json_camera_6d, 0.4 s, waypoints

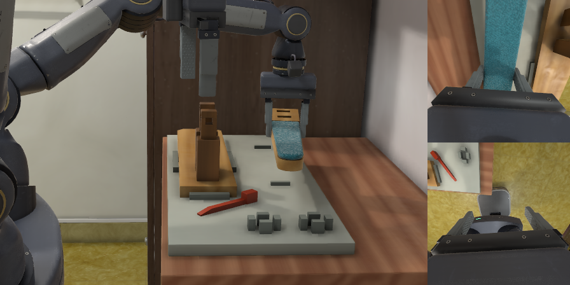R -23 -87 902, -2 96 28, 24 28 -93, 110. L 150 -24 1397, -2 97 25, -100 -3 6, 59. Camera 483, 2 -96 -28
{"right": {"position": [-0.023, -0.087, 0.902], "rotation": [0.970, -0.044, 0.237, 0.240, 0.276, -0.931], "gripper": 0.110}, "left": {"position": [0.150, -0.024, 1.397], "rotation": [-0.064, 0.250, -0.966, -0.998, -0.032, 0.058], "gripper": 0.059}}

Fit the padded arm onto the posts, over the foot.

{"right": {"position": [-0.022, -0.086, 0.902], "rotation": [0.972, -0.042, 0.232, 0.234, 0.277, -0.932], "gripper": 0.110}, "left": {"position": [0.140, -0.101, 1.376], "rotation": [0.170, 0.248, -0.954, -0.985, 0.033, -0.167], "gripper": 0.049}}
